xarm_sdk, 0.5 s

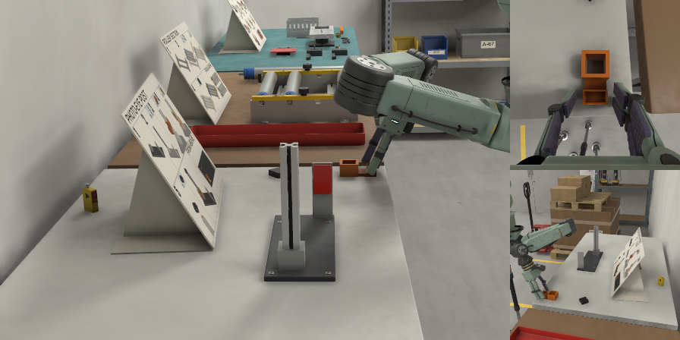R 412 -354 28, 38 -16 -91, -39 -92 0, 60. Base. Camera 1157 1351 583, -25 -92 -29, -96 27 -4
arm.set_servo_cartesian([412.4, -353.8, 27.9, -179.9, -24.0, -23.2])
arm.set_gripper_position(428)
base.move(0.0, 0.0, 0.0)

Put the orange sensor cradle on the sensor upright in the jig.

arm.set_servo_cartesian([412.2, -353.8, 28.2, -180.0, -24.0, -23.2])
arm.set_gripper_position(182)
